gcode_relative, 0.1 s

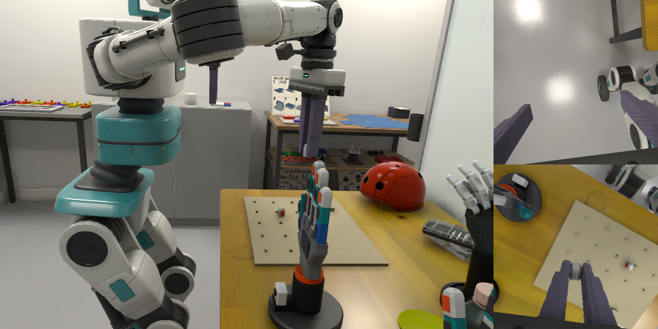R 444 -259 251, 0 1 -100, -35 94 1, 17. L 220 381 275, 0 0 -100, 0 -100 0, 128. Base. Camera 265 -973 432, 7 95 -29, 100 -5 5

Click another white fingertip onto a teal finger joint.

T1 G91 G1 X-3.5 Y-22.0 Z10.1 A0.2 B-0.1 C8.3 S0.0
